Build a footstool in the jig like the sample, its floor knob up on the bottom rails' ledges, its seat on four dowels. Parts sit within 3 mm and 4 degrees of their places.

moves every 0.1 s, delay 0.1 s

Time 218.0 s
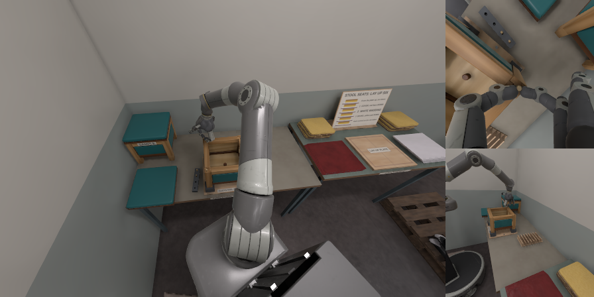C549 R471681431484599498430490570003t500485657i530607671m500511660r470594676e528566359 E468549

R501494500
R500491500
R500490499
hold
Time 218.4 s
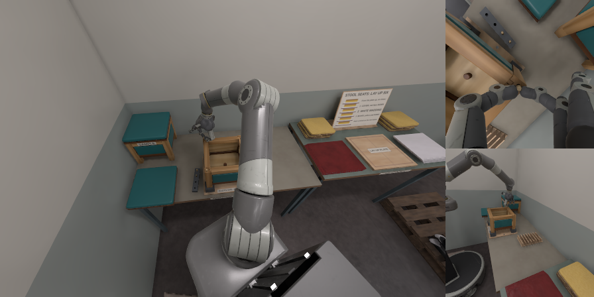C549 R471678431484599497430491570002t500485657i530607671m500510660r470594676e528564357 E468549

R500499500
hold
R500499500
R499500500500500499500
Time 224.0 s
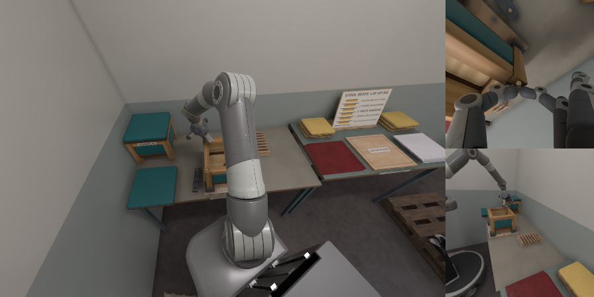C549 R472681432515596525428493569002t500485658i530607671m500510660r470594676e508556351 E468549

Rt500498500m500501500
Rt500497500m500503500
R500500500t500495500m500505500
R500498500t500492500i500506495m500510500r500511495
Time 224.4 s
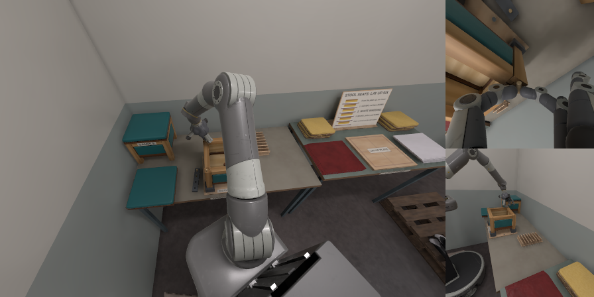C549 R472682431515596525428493569007t500482658i530607671m500512660r470594676e508556351 E468549

R500492500t500495499i500511491r500520489
R499485500i500509493
R493479500499500501500t500499500i500509493r500516490
R485478497498501502500i500514488r500511492
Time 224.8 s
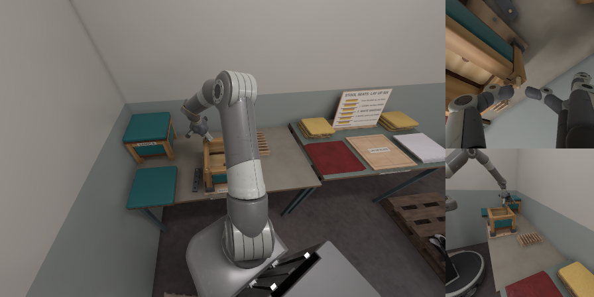C549 R471676431514596524428493569020t500477657i530612667m500520660r470614665e509553349 E468549

R473494484497502503500r500510492
R466513470495503503500e491503502
R472527461495503503500i500509492
R482534460497502503500i500508493r500502498
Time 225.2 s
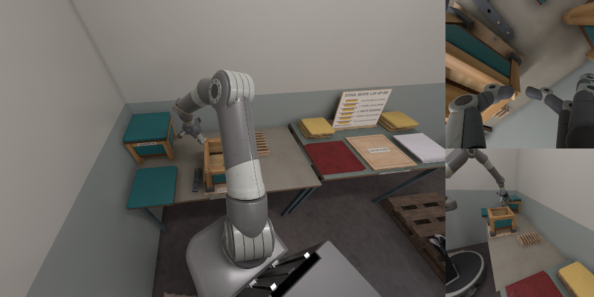C549 R458681418510598518431494572021t500477658i530621660m500521660r470624658e506554348 E469549

R491542463498502502500i500505496
R495548470498502502500i500503497
R496553480
R499556488499500501500e487528519
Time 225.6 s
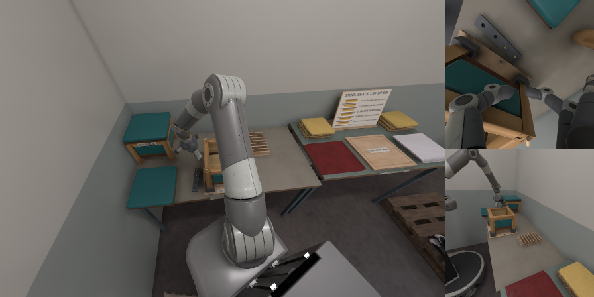C549 R455703406508598515433494574021t500477658i530625657m500521660r470624657e500559352 E468549

R500556494e487533520
R500553499
R500542501
R500528500
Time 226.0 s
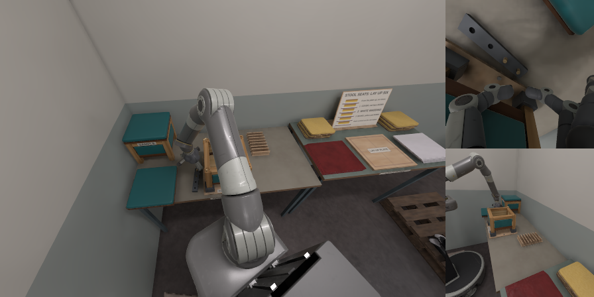C549 R455724405508599514433495574021t500477658i530625657m500521660r470624657e494573359 E468549

R500513500
R500504500
hold
hold
R501508500
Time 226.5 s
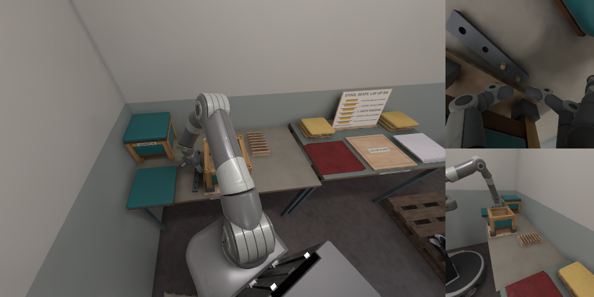C549 R455726405508599515433494574021t500477658i530625657m500521660r470624657e492576360 E468549

R500516500
R500519500
R500517501
R500514500
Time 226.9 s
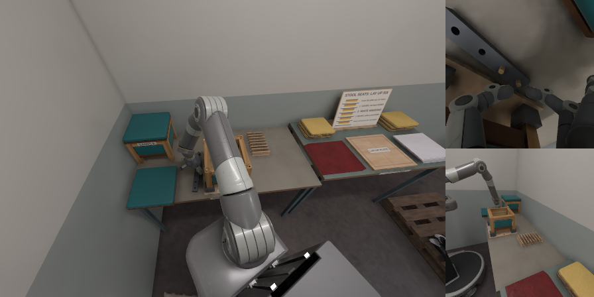C549 R455734406508599515433494574021t500477658i530625657m500521660r470624657e490581362 E469549

R500511500
R500506500
hold
hold
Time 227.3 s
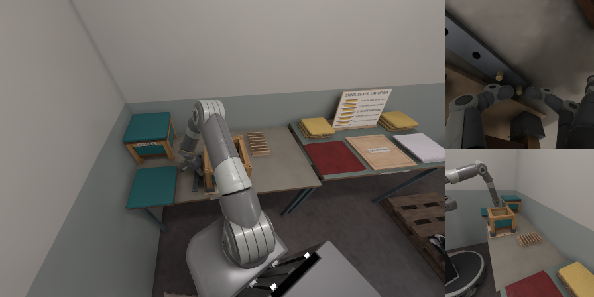C549 R455736406508599515433494574020t500477657i530625657m500521660r470624657e489583363 E468549

Rt500504500m500496500
Rm500495500
hold
Rt500503501m500495500
Rt500503501m500495500
